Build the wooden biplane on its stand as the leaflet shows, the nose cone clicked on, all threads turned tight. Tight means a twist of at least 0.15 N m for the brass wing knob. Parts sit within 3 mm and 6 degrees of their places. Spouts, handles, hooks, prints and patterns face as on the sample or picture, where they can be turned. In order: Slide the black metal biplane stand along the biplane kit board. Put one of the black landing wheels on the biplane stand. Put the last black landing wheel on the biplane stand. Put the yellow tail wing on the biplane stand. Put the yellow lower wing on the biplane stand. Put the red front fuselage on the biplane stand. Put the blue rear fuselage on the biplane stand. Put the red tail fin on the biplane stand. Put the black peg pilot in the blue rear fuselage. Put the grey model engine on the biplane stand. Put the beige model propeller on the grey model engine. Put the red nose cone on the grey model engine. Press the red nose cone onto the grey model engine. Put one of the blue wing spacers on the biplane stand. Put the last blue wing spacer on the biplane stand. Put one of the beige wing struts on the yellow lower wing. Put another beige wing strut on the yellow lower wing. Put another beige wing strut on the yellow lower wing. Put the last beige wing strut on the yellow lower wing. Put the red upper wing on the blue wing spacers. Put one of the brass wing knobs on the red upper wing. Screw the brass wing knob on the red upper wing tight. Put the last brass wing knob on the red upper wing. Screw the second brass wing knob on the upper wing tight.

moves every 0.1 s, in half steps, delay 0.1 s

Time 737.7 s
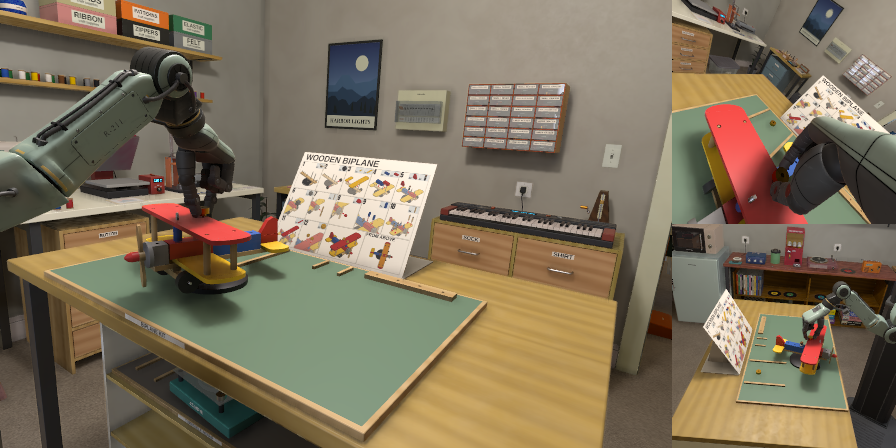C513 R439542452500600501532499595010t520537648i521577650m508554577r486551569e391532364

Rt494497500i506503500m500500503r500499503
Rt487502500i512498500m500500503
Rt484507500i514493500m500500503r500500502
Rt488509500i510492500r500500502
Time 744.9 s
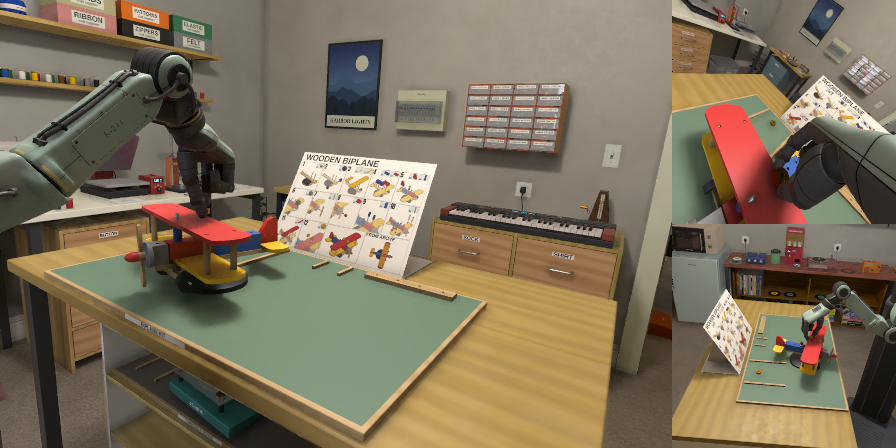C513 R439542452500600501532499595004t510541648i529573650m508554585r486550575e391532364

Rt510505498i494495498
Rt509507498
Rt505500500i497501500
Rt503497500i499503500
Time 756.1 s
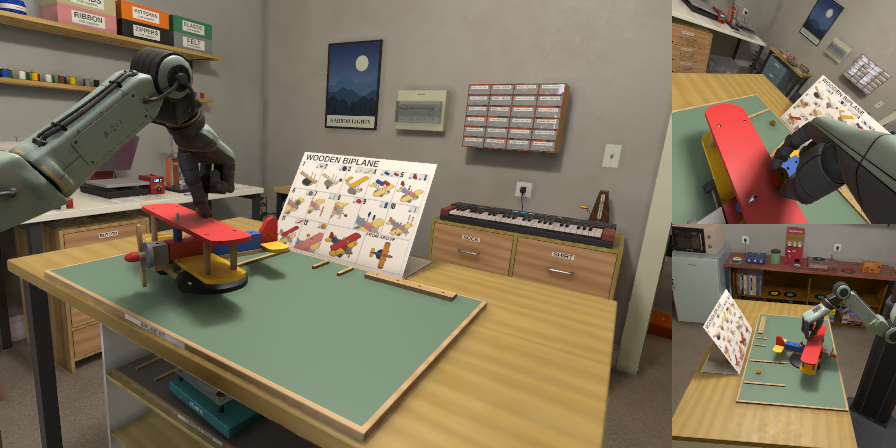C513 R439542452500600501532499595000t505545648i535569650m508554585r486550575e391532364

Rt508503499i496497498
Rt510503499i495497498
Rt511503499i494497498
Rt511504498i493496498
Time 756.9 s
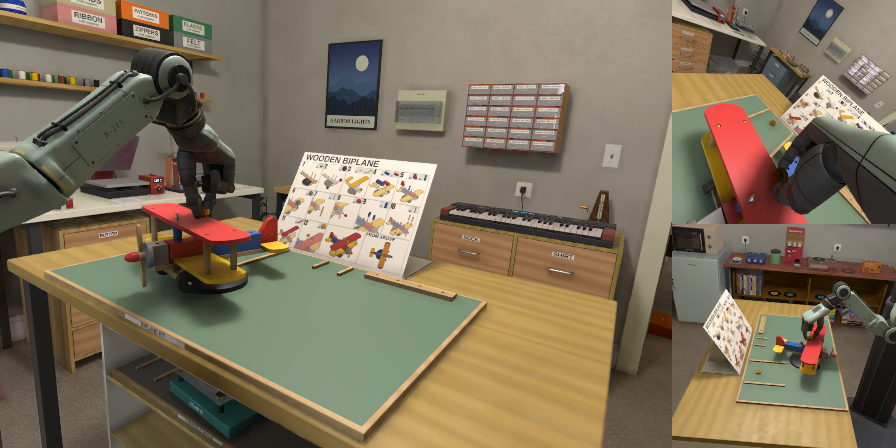C513 R440542452500600501532499595009t518537649i521577650m508554585r486550575e391532364

Rt502497500i499504500
Rt500497500i501504500
Rt494499499i506502499
Rt488502500i512498500
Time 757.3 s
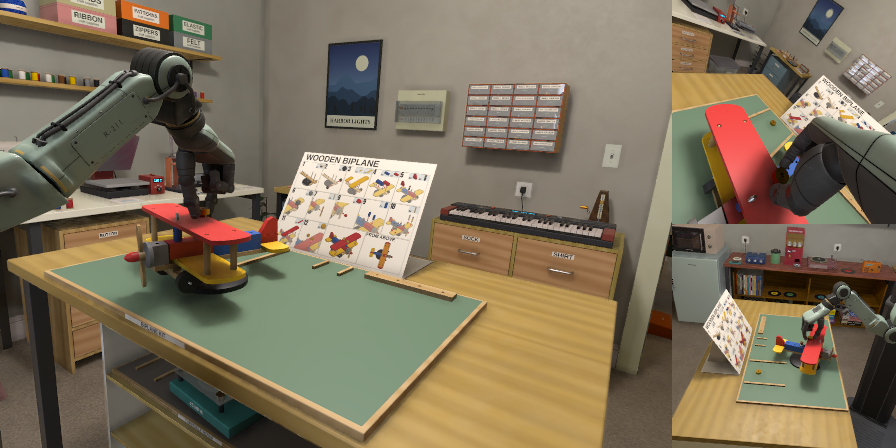C513 R439542452500600501532499595014t517534648i523580650m508554585r486550575e391532363

Rt485507500i514493500
R500500500t489509500i511492500
Rt496508499i504492499
Rt503508499i498492499
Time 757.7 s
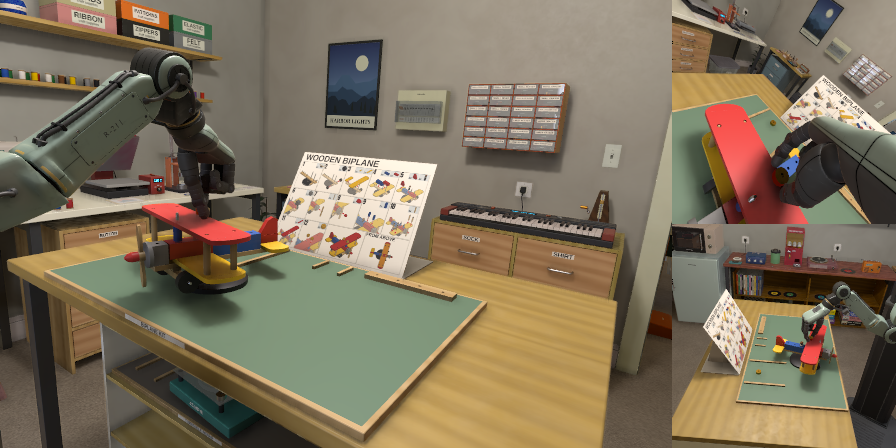C513 R439542452500600501532499595004t503541648i538573650m508554585r486550575e391532363

Rt507508499i495492498
Rt507505500
Rt507504500i496496499
Rt508504500i496496499
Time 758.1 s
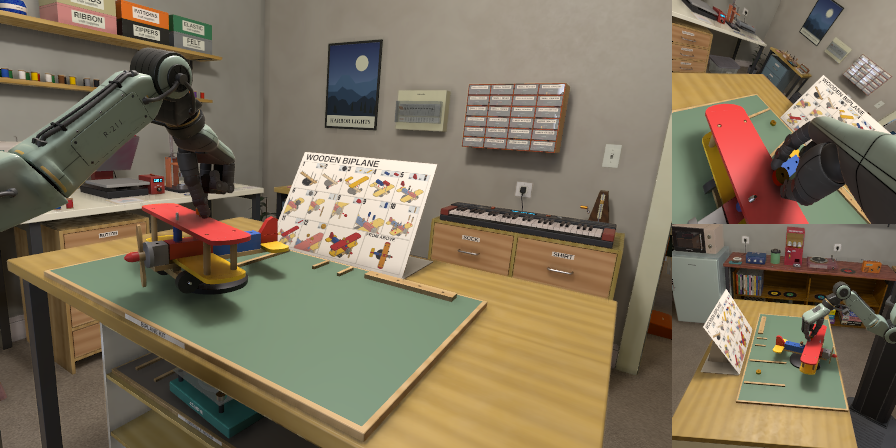C513 R439542452500600501532499595000t505544648i535570649m508554585r486550575e391532363

Rt509503499i495497498
Rt510503499i494497498
Rt511504498i493496498
Rt510505498i493495498
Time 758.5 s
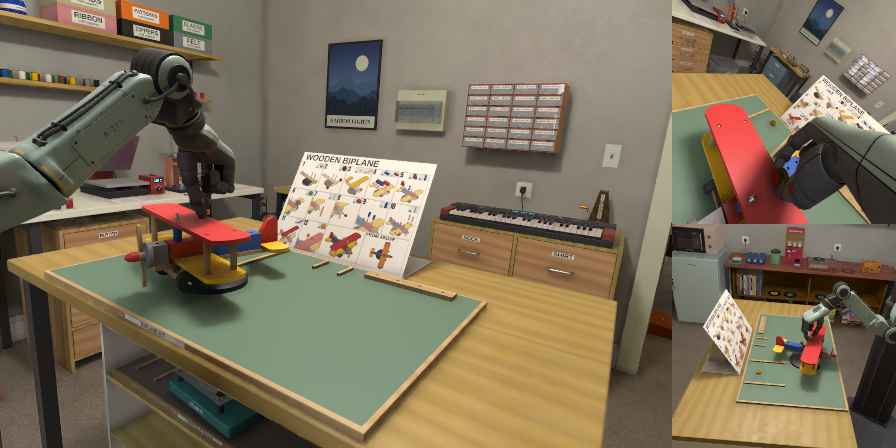C513 R439542452500600501532499595006t512539649i528574650m508554585r486550575e391532363

Rt510506498i494494498
Rt508507498i496494498
Rt504500500i497501500
Rt502497500i499504500
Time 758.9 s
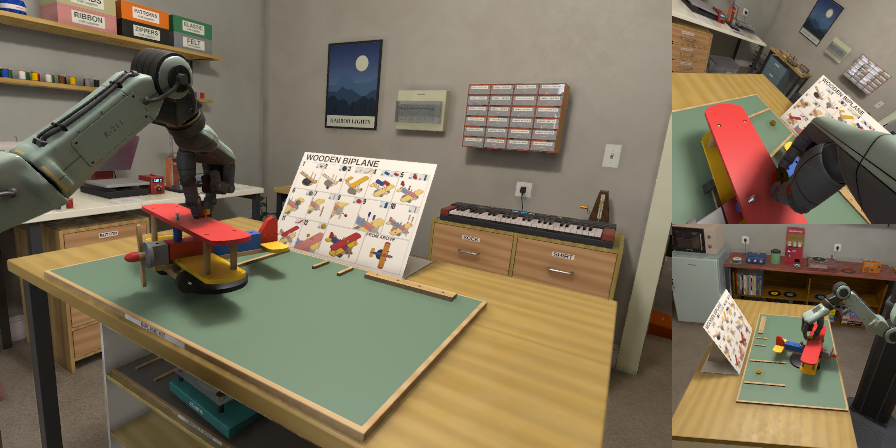C513 R439543452500600501532499595008t518537649i521576650m508554585r486550575e391532363

Rt501496500i500505500
Rt497497500i504503500
Rt490500500i509499500
Rt485505500i514495500
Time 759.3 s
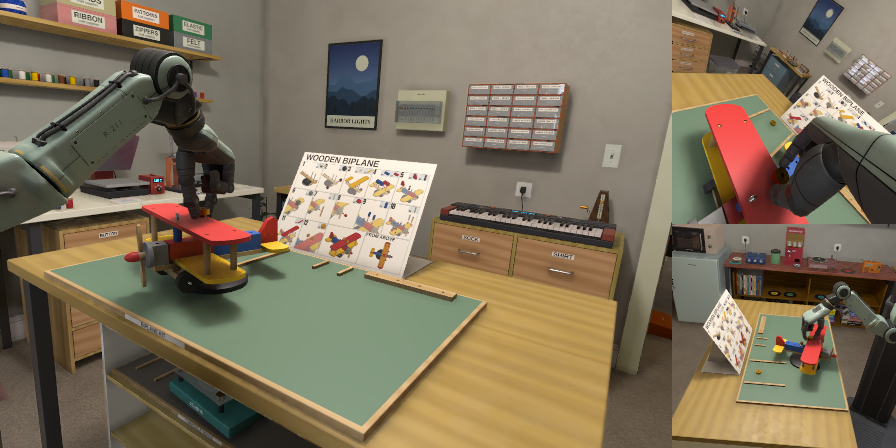C513 R439542452500600501532499595014t515534649i526580650m508554585r486550575e391532363

Rt486508499i513492499
Rt493509499i507492499
Rt501508499i500492499
Rt506509500i495492499
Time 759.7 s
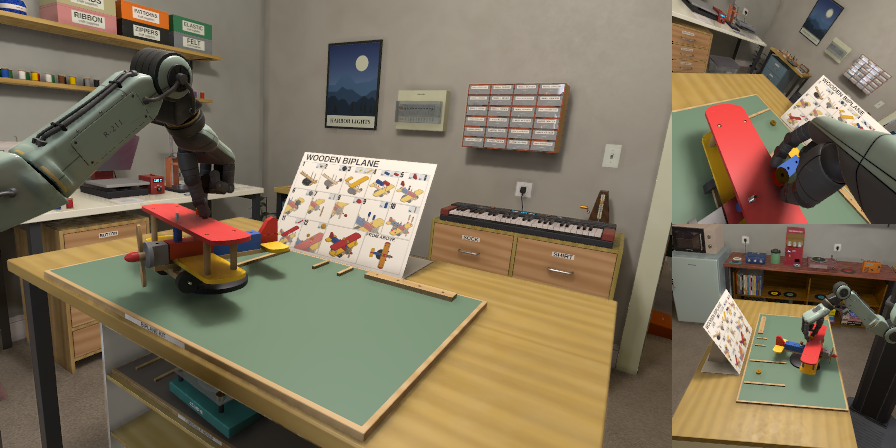C513 R439542452500600501532499595001t502542648i538572649m508554585r486550575e391532363

Rt507507500i495493499
Rt506504500i496496499
Rt507503499i496496498
Rt508502499i495497498
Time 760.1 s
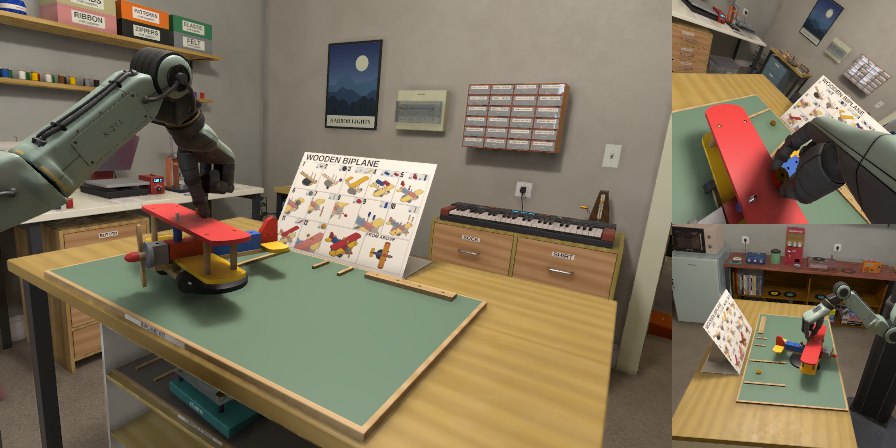C513 R439542452500600501532499595000t505544648i534570650m508554585r486550575e391532363

Rt510503499i495497498
Rt510503499i494497498
Rt511504498i494496498
Rt511505498i494495498
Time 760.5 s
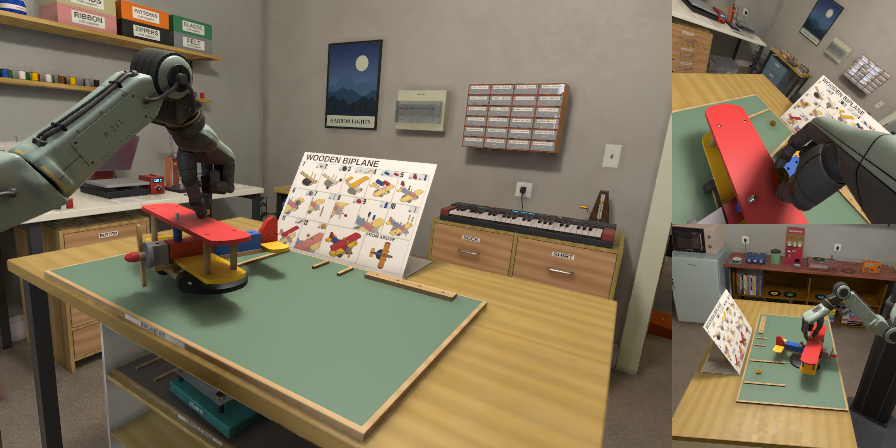C513 R439542452500600501532499595005t511540648i528574650m508554585r486550575e391532363

Rt510507498i495494498
hold
Rt503498500i498502500
Rt501496500i499505500
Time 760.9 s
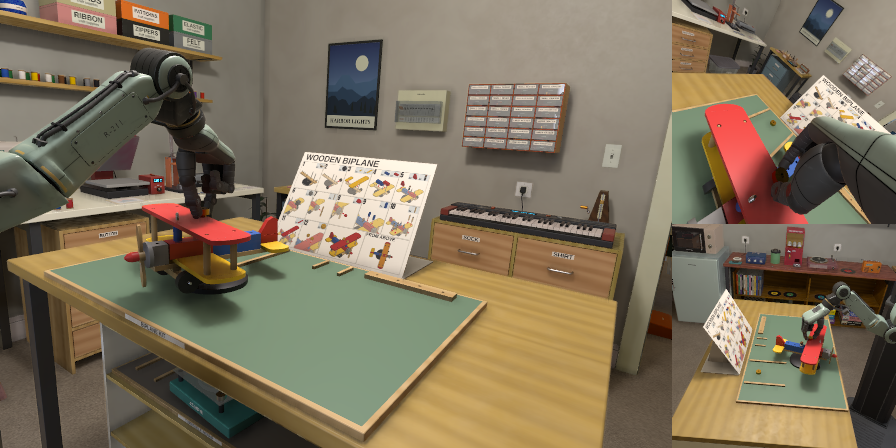C513 R439542452500600501532499595009t519537648i521577650m508554585r486550575e391532363

Rt499496500i501504500
Rt493499500i507501500
Rt487504500i513496500
Rt485508500i514493500
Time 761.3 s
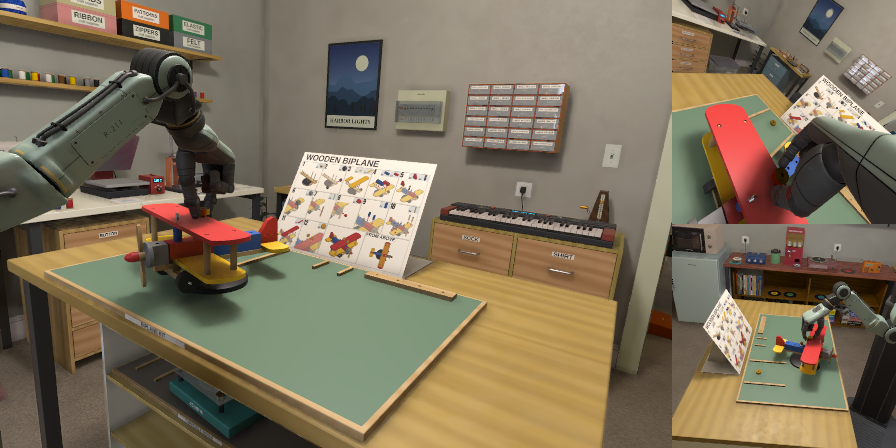C513 R439542452500600501532499595014t515534648i526580650m508554585r486550575e391532363

Rt490509500i509492500
Rt498508499i502493499
Rt504508499i497492498
Rt507508499i495492498
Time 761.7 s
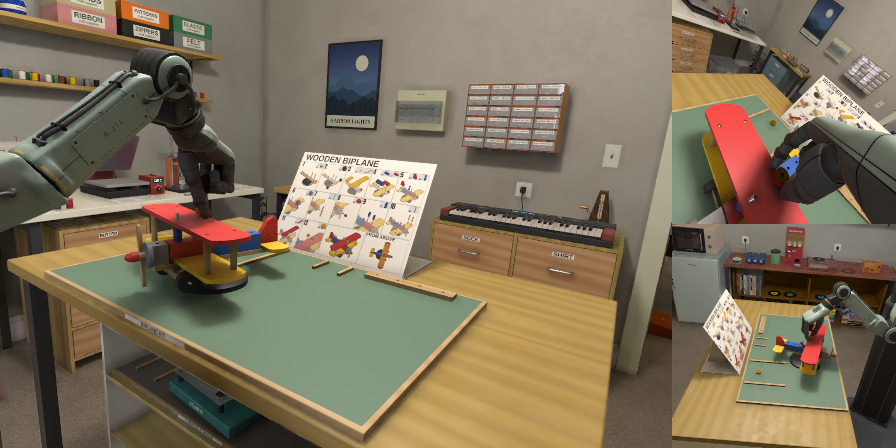C513 R439542452500600501532499595000t504544648i536570649m508554585r486550575e391532363

Rt507505500i496495499
R500500500t507504500
Rt508503499i496496498
Rt509503499i494497498
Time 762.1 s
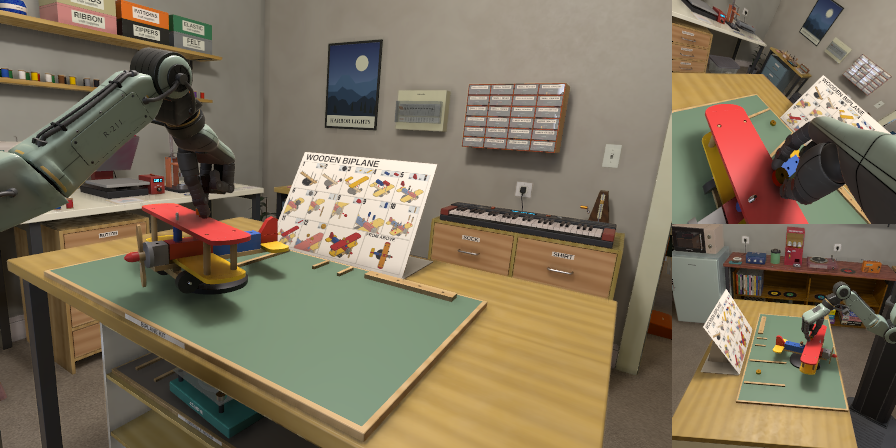C513 R439542452500600501532499595000t506543648i534571650m508554585r486550575e391532363

Rt510503499i493497498
Rt511504498i493496498
Rt512505498i494495498
Rt511506498i495494498
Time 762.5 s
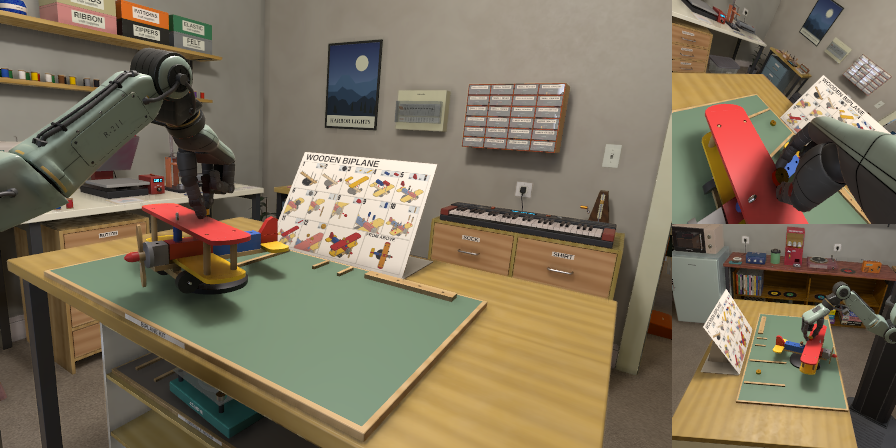C513 R439543452500600501532499595008t513538648i525576650m508554585r486550575e391532363

Rt509508498i497493498
Rt504500500i498501500
Rt502497500i499504500
Rt500496500i500504500
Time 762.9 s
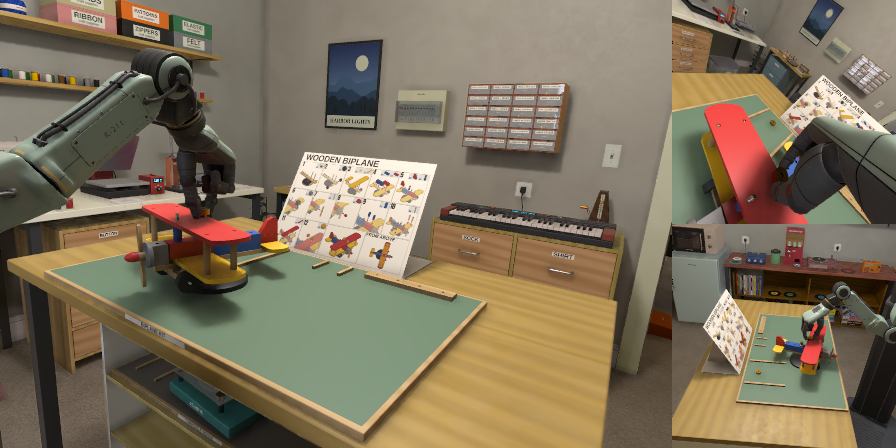C513 R440543452500600501532499595010t519537649i521578650m508554585r486550575e391532363

Rt496498500i505502500
Rt489501500i511498500
Rt485506500i514494500
Rt487508500i512492500
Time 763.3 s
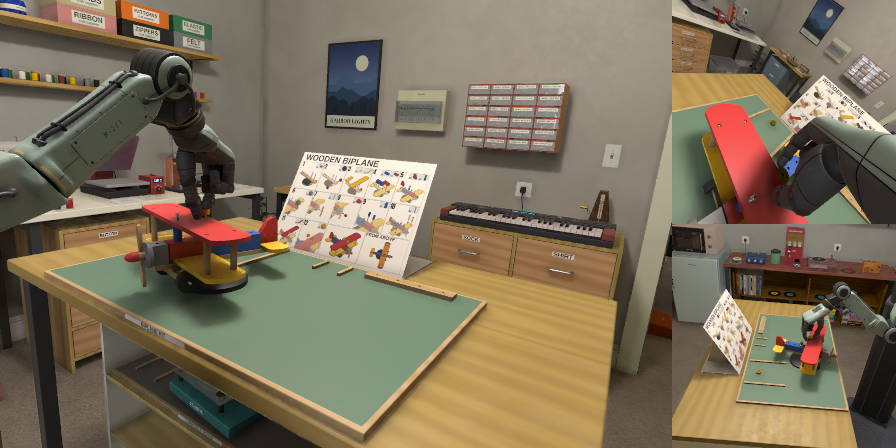C513 R439543452500600501532499595011t508536649i532578650m508554585r486550575e391532363

Rt494508499i505492499
Rt502509499i498492499
Rt507509499i495492498
Rt508505500
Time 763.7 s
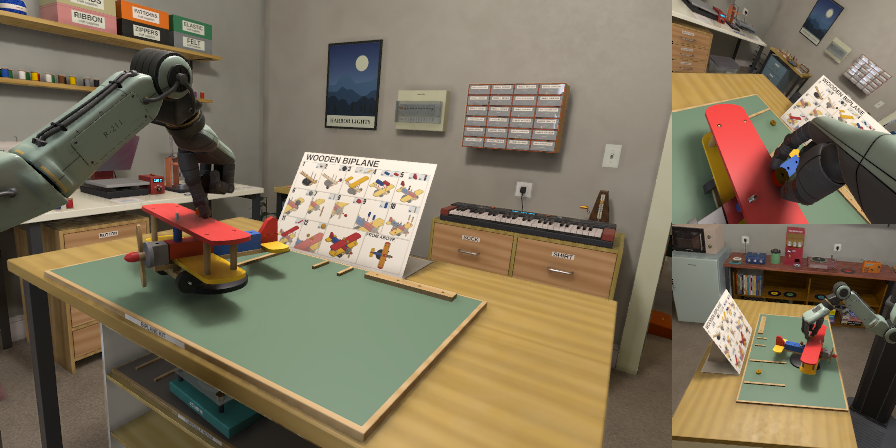C513 R439542452500600501532499595000t504544648i536569649m508554585r486550575e391532363

Ri497496499
Rt507503500i496496499
Rt508503499i495497498
Rt509503499i494497498
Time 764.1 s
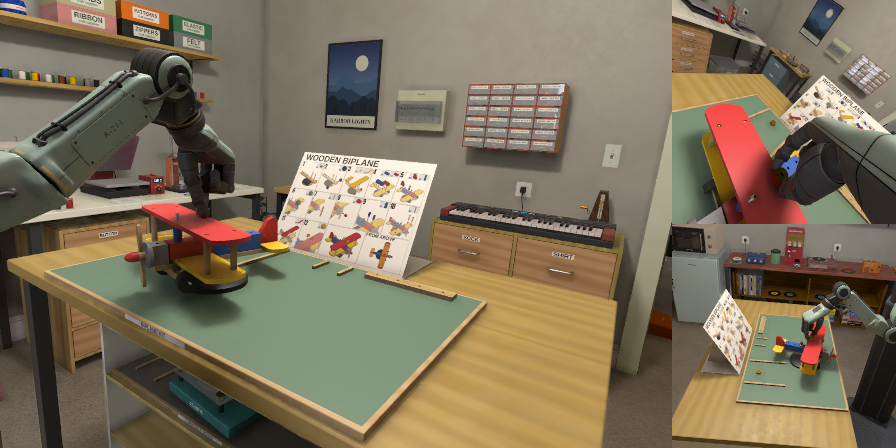C513 R439542452500600501532499595000t507543649i533571650m508554585r486550575e391532363

Rt510503498i493497498
Rt511504498i493496498
Rt510506498i494495498
Rt509507498i496494498
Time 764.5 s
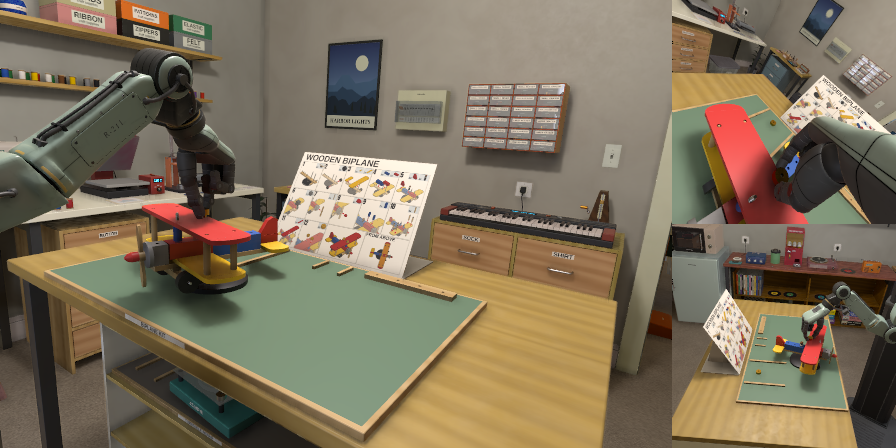C513 R439543452500600501532499595008t515538648i524576650m508554585r486550575e391532363

Rt504500500i497501500
Rt503497500i499503500
Rt502496500i500505500
Rt498497500i502503500
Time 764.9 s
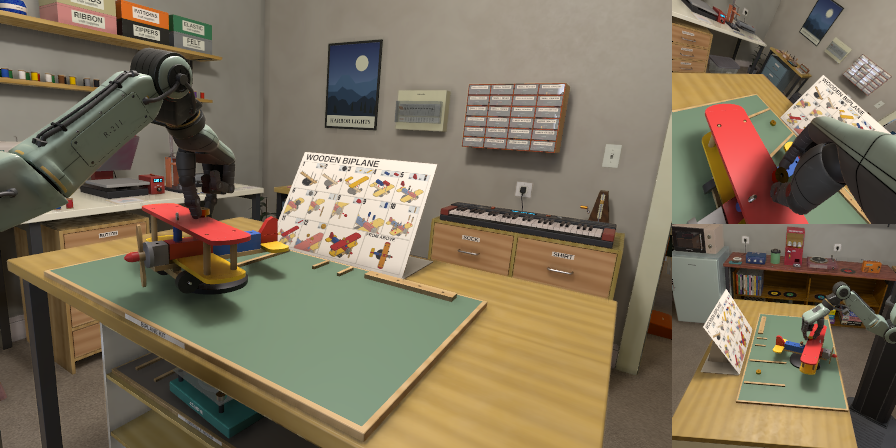C513 R439542452500600501532499595012t520535649i521579650m508554585r486550575e391532363

Rt491500500i508500500
Rt485504500i513495500
Rt486508500i514492500
Rt492508499i508492499
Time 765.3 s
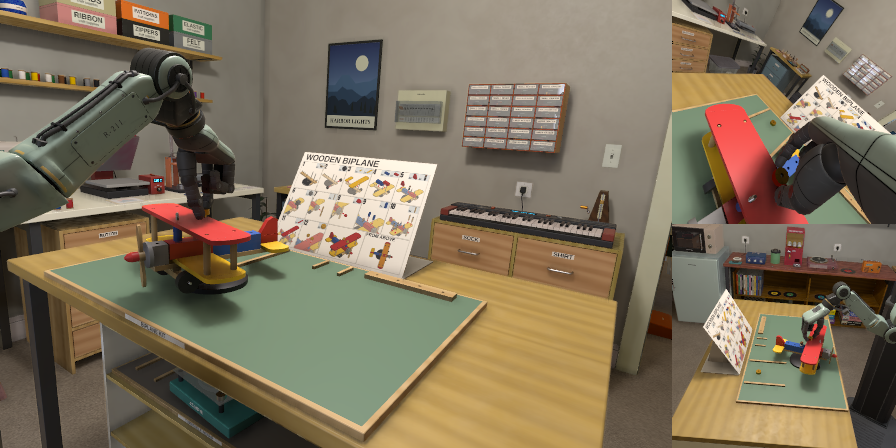C513 R439542452500600501532499595009t505537649i535576650m508554585r486550575e391532363

Rt499508499i501493499
Rt505509499i496492498
Rt507508499i495492498
Rt507504500i496495499
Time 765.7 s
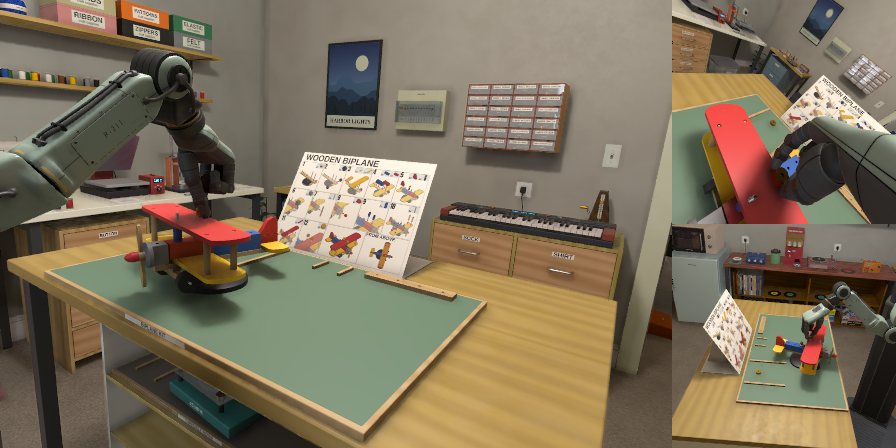C513 R439542452500600501532499595000t505545648i535569649m508554585r486550575e391532363

Ri496496499
Rt508503500i496497499
R500502500t509503499i494497498
Rt511503499i494497498
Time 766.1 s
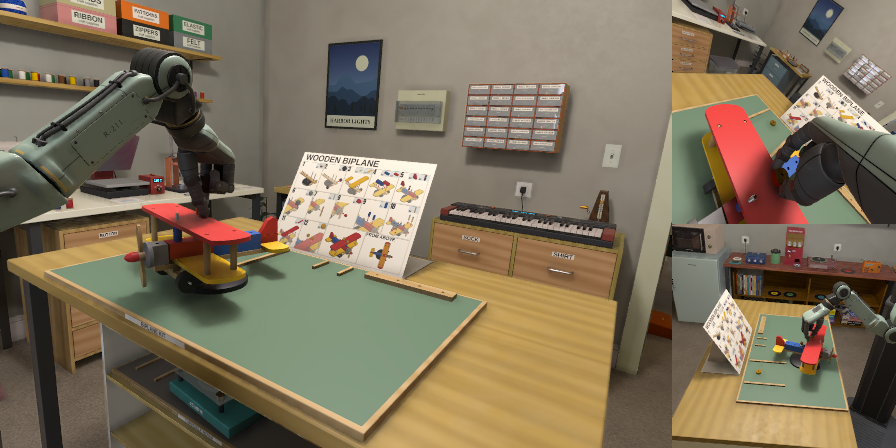C513 R439542452500600501532499595002t507542648i532572650m508554585r486550575e391532363

Rt511504498i493496498
Rt512505498i494495498
Rt511506498i495494498
Ri497493498
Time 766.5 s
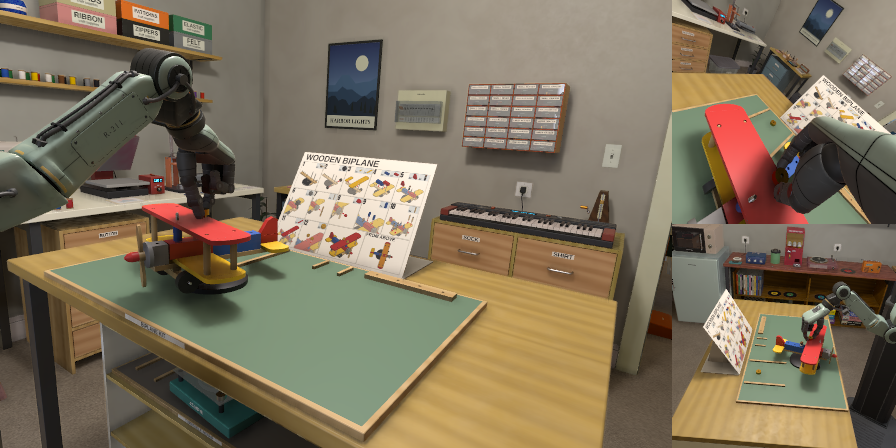C513 R439543452500600501532499595009t515537648i524576650m508554585r486550575e391532363

Rt504499500i498501500
Rt502497500i499504500
Rt501497500i501504500
Rt495499499i506502499
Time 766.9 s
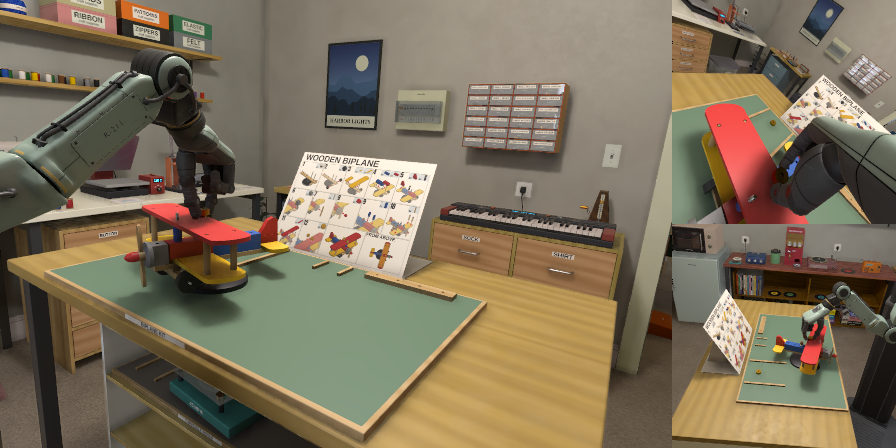C513 R439543452500600501532499595014t519534649i521580650m508554585r486550575e391532363

Rt488503500i512498500
Rt484507500i514493500
Rt488508500i510492500
Rt496508499i503492499
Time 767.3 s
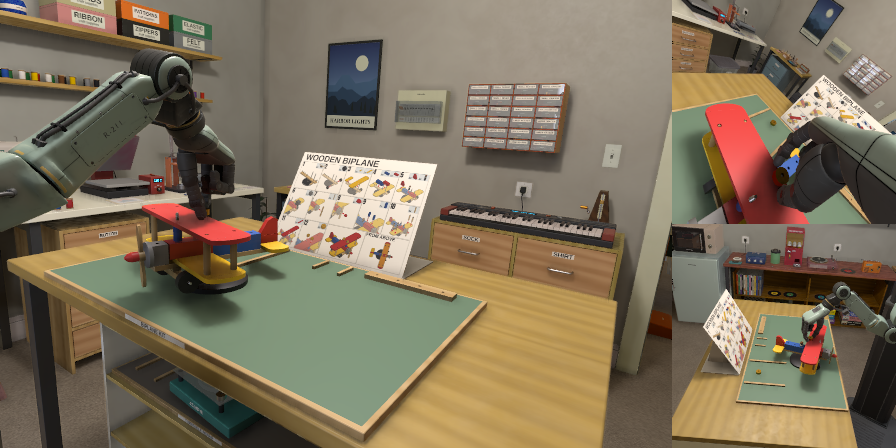C513 R439543452500600501532499595008t505538649i535576650m508554585r486550575e391532363

Rt504508499i498492499
Rt507508499i495492498
Rt507505500
Rt507504500i496495499
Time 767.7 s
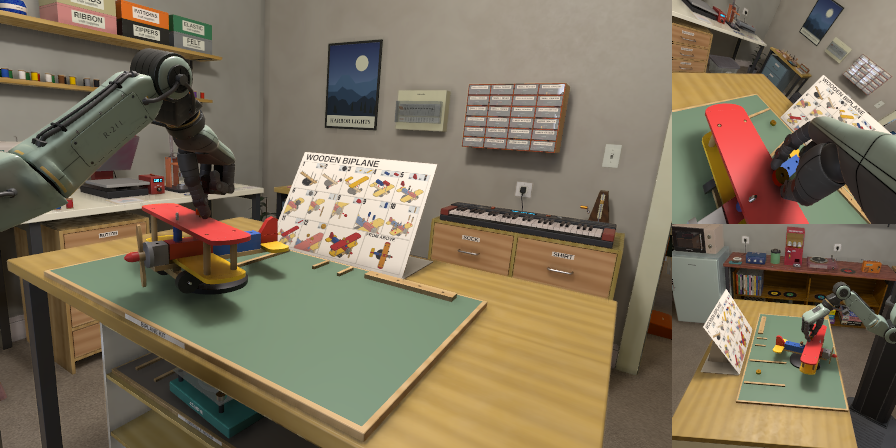C513 R439543452500600501532499595000t504544648i535570650m508554585r486550575e391532363

Rt508504500i496496499
Rt509504499i495496498
Rt510504499i494496498
Rt510504498i493496497
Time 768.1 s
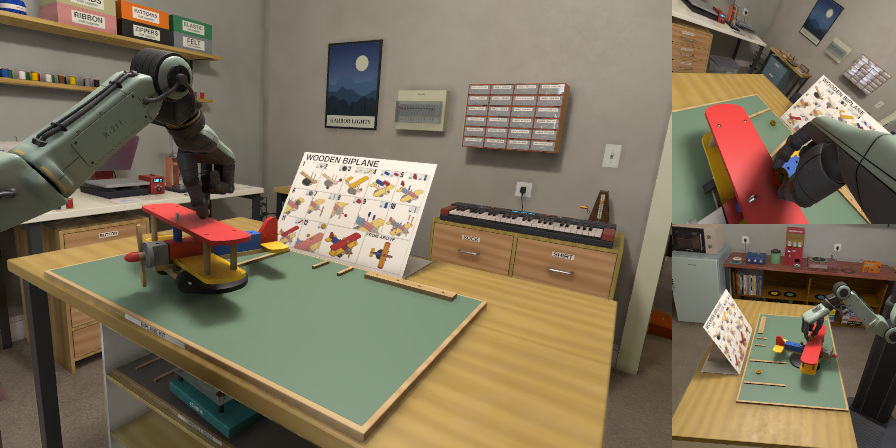C513 R439543452500600501532499595003t508541649i532573650m508554585r486550575e391532363

Rt510505498i493495498
Rt510506498i494494498
Rt509507498
Rt504499500i497501500
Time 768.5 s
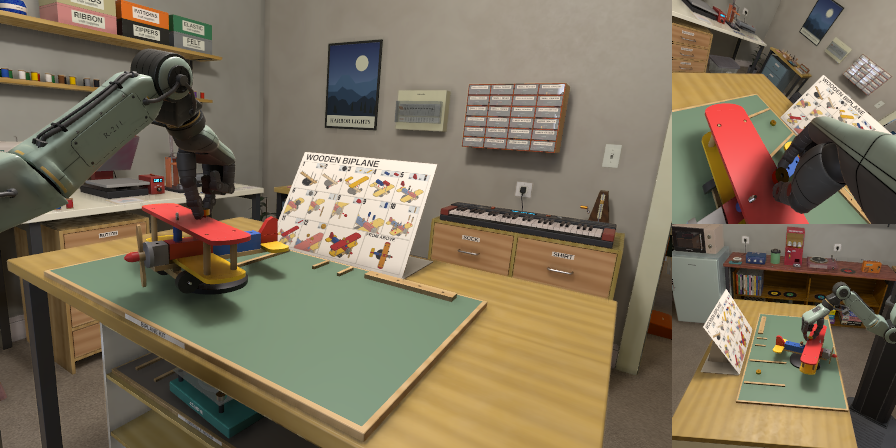C513 R439543452500600501532499595008t518538649i522576650m508554585r486550575e391532363

Rt502497500i499503500
Rt501496500i500505500
Rt497497499i504503499
Rt490500500i509500500
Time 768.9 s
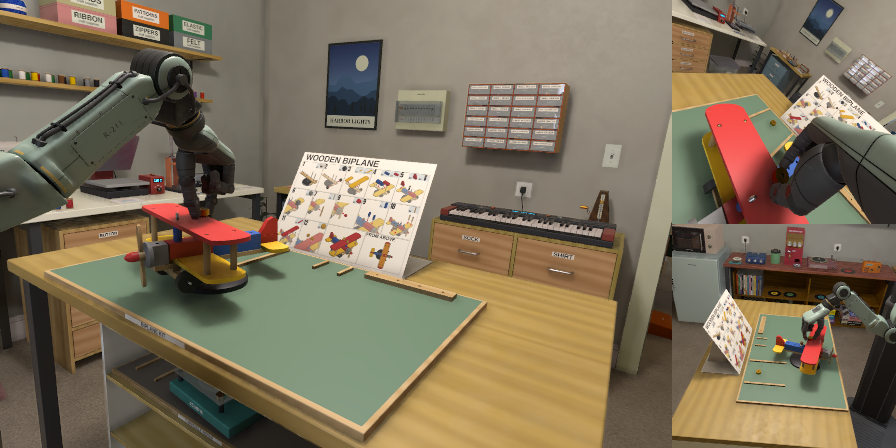C513 R439543452500600501532499595014t519534648i522580650m508554585r486550575e391532363

Rt485505500i514495500
Rt486508500i513492500
Rt493509499i507492499
Rt501509499i500492499
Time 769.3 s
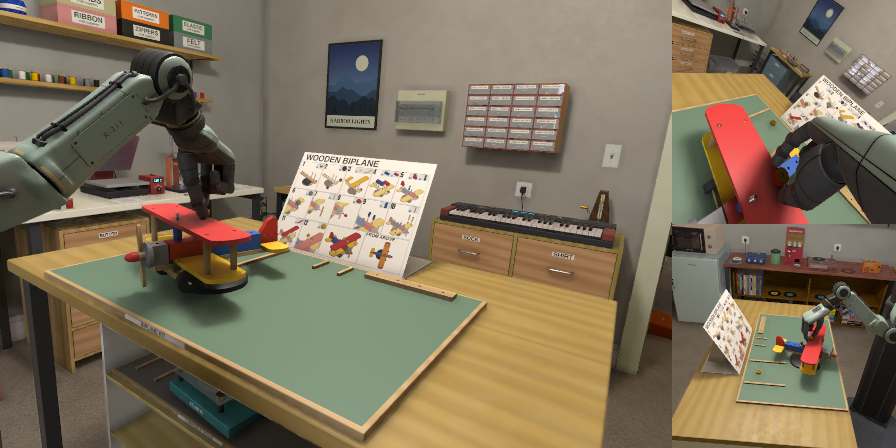C513 R439543452500600501532499595006t503539648i537574650m508554585r486550575e391532363

Rt506509499i495492498
Rt507507500i495493499
Rt507504500i496496499
Rt507503500i496496499
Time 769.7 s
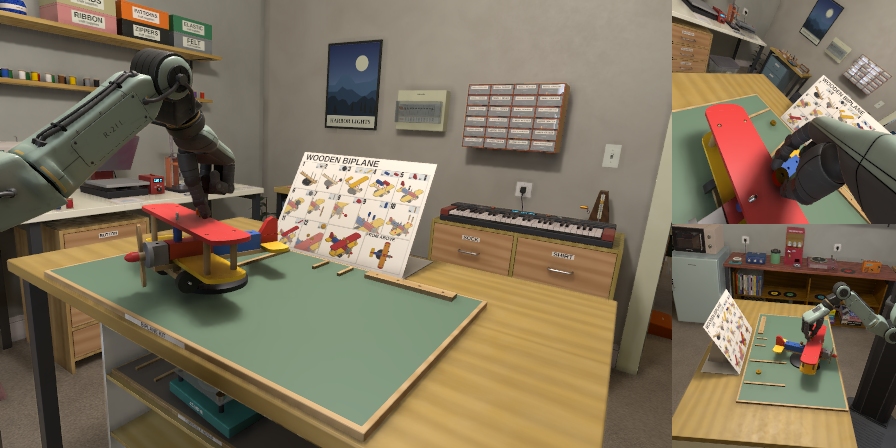C513 R439543452500600501532499595000t505545648i535569650m508554585r486550575e391532363

Rt508503499i495497498
Rt510503499i495497498
Rt510503499i494497498
Rt511504498i494496498
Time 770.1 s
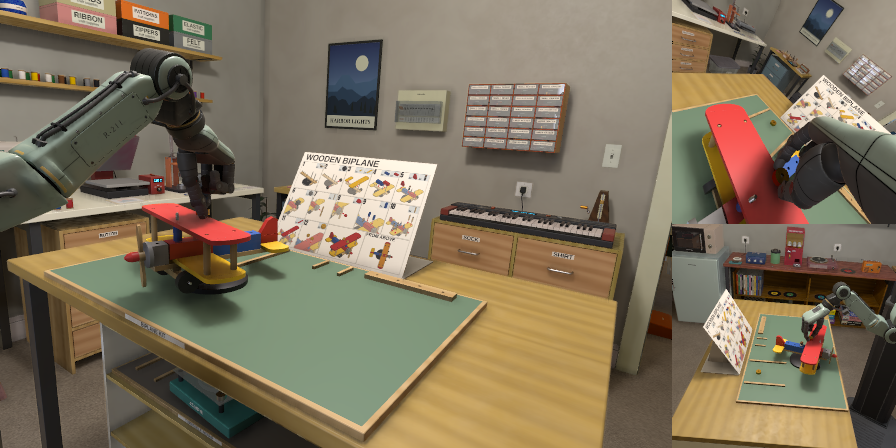C513 R439543452500600501532499595004t510540648i529574650m508554585r486550575e391532363

Rt511505498i494495498
Rt510506498i495494498
hold
Rt503498500i498502500
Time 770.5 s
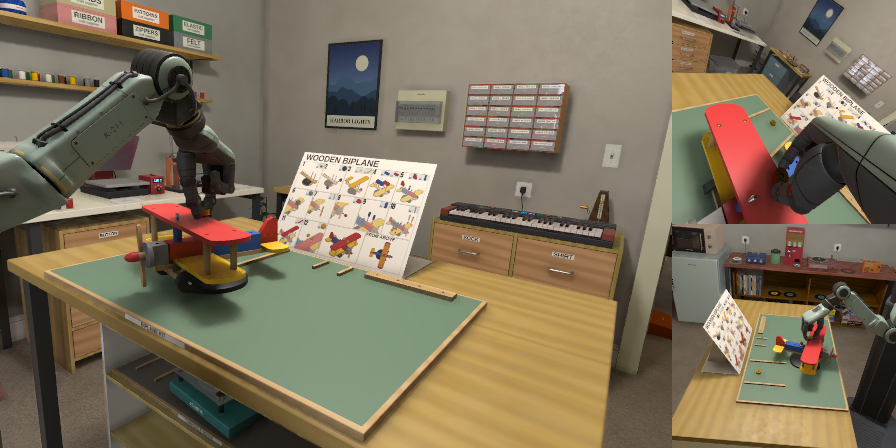C513 R439543452500600501532499595009t518537648i521576650m508554585r486550575e391532363

Rt501496500i499505500
Rt499496500i502504500
Rt493499500i507501500
Rt487504500i513497500
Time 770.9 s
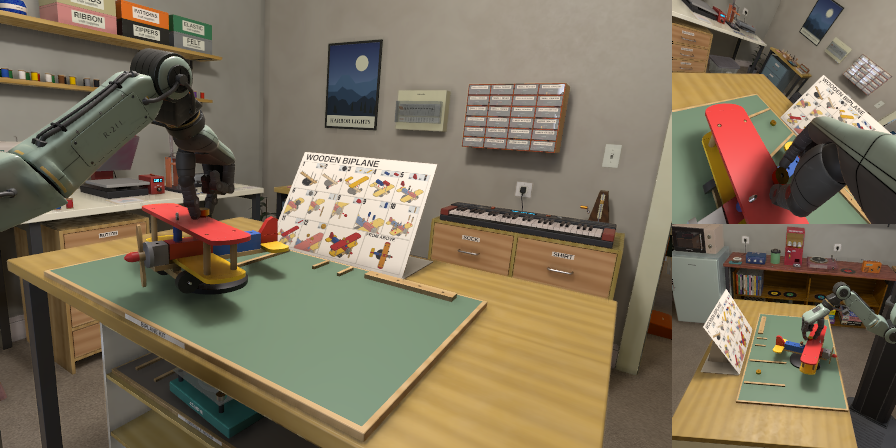C513 R439543452500600501532499595015t517533648i524580650m508554585r486550575e391532363

Rt485508500i514493500
Rt490509499i509492499
Rt498508499i502492499
Rt504508500i497492499
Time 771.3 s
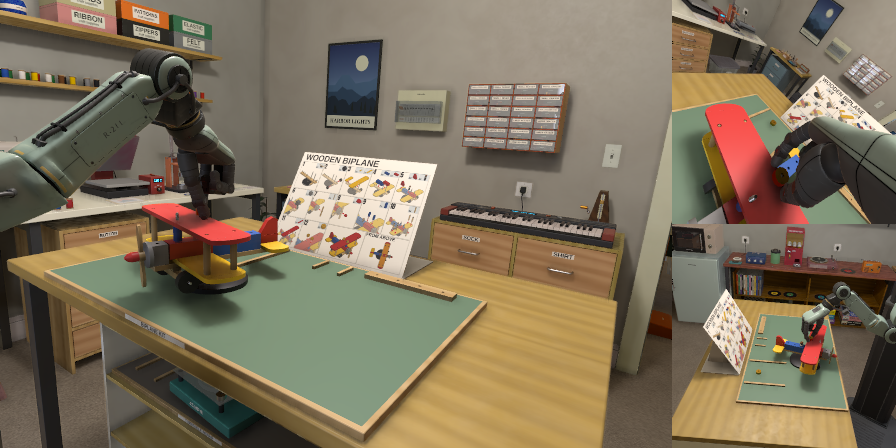C513 R439543452500600501532499595001t503543648i537571649m508554585r486550575e391532363

Rt507508500i495492499
Rt507505500i496495499
Rt507504499i496496498
Rt508503499i496496498
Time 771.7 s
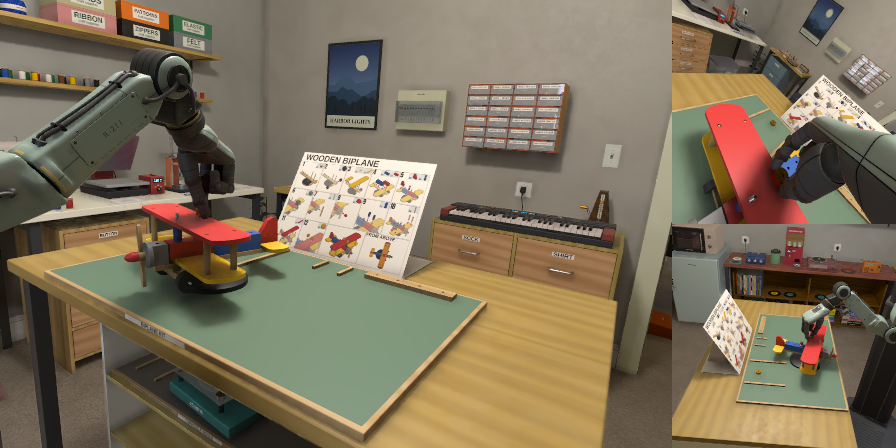C513 R439543452500600501532499595000t505544648i535570650m508554585r486550575e391532363

Rt509503499i495497498
Rt511503499i494497498
Rt511504499i493496498
Rt511505498i493495498
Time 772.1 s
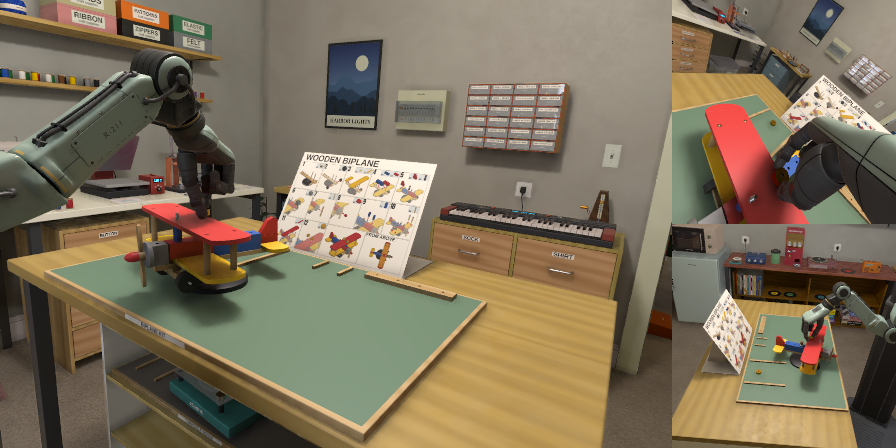C513 R439543452500600501532499595006t511539648i528575650m508554585r486550575e391532363

Rt511506498i494494498
Rt509508498
Rt504500500i498501500
Rt501497500i499504500
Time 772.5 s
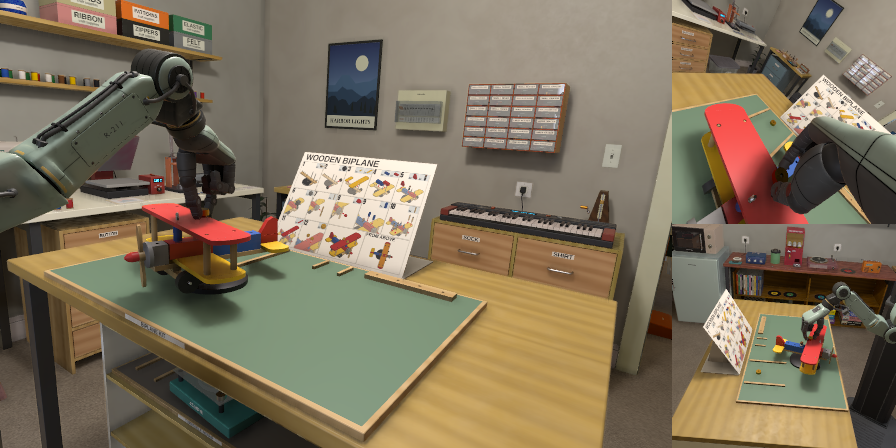C513 R440543452500600501532499595010t519537649i521577650m508554585r486550575e391532363

Rt500496500i500504500
Rt496498499i505502499
Rt489502500i511498500
Rt485506500i514494500
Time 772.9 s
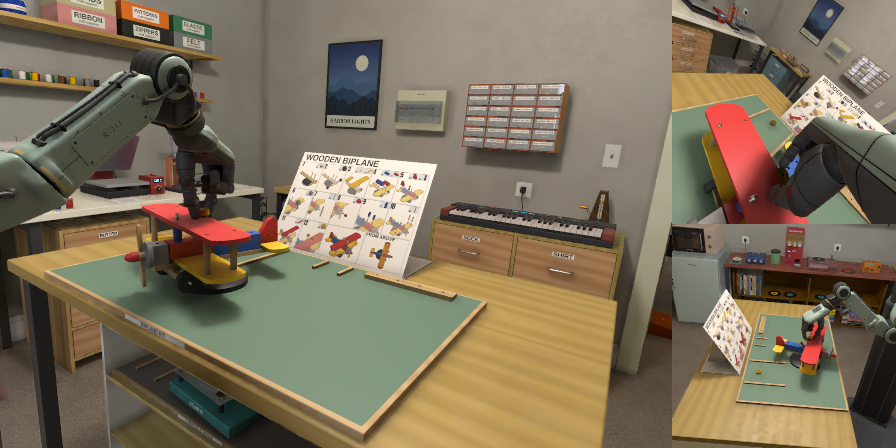C513 R439543452500600501532499595014t514534648i527580650m508554585r486550575e391532363

Rt487508500i512492500
Rt495508499i505493499
Rt502509499i498492499
Rt507509499i495492498
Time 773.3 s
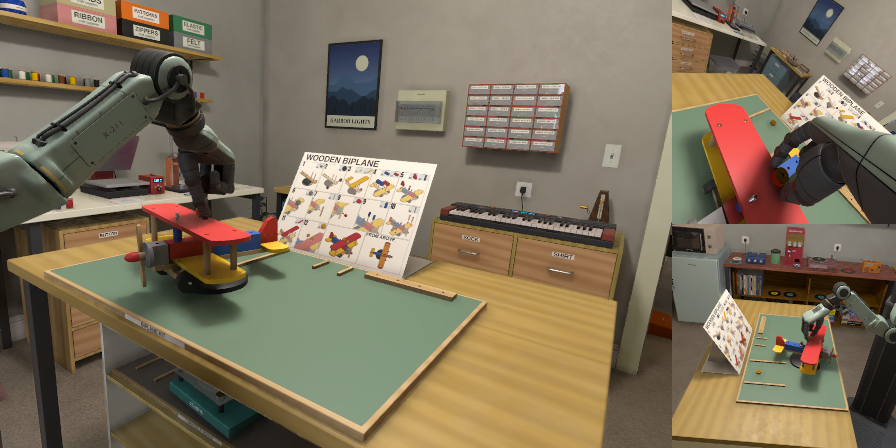C513 R439543452500600501532499595000t503544648i537570649m508554585r486550575e391532363

Rt508505500i496494499
Ri497496499
Rt507503500i496496499
Rt508503499i495497498
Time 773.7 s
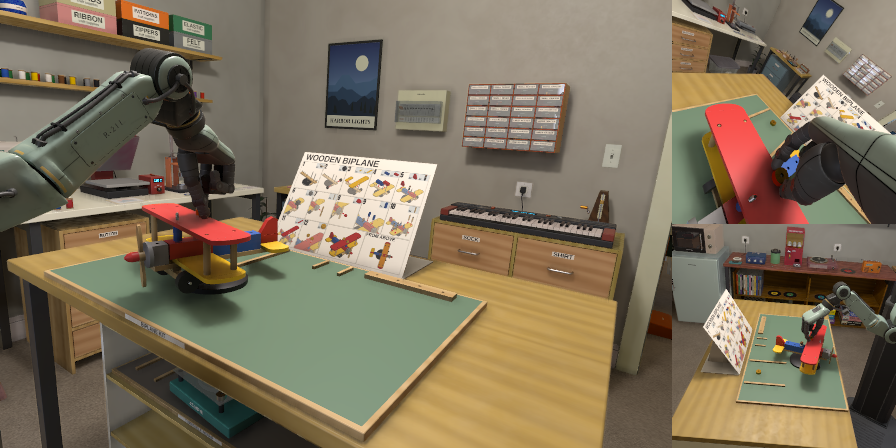C513 R439543452500600501532499595000t506543648i534571650m508554585r486550575e391532363

Rt509503499i494497498
Rt510504498i493497498
Rt511505498i494496498
Rt510506498i494495498
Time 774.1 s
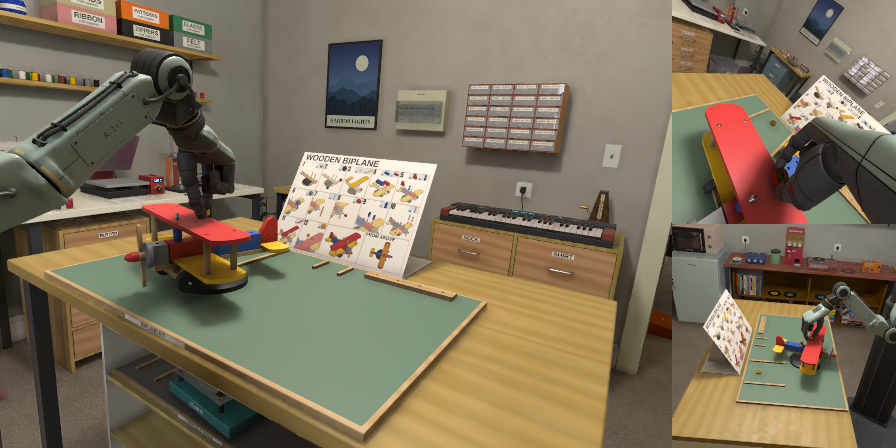C513 R439543452500600501532499595007t513539648i526575650m508554585r486550575e391532363

Rt509507498i496494498
Rt505499500i497501500
Rt503497500i499503500
Rt501496500i499505500
